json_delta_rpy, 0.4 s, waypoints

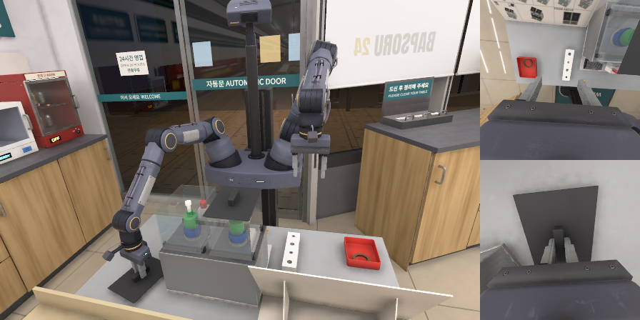R 625 -304 748, 0 0 -100, -26 -97 0, 17. L 456 275 1101, 0 -1 -100, -1 -100 1, 72. Base. Camera 1234 289 1460, -89 -27 -37, -26 96 -7

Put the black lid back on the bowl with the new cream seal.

{"right": {"position": {"x": -4.1, "y": 13.1, "z": 144.9}, "rotation": {"roll": 0.0, "pitch": 0.0, "yaw": 1.0}, "grip": 0.00}, "left": {"position": {"x": 0.1, "y": 0.1, "z": 0.0}}, "base": {"forward": 0.1, "left": 0.0, "turn_left": 0.0}}
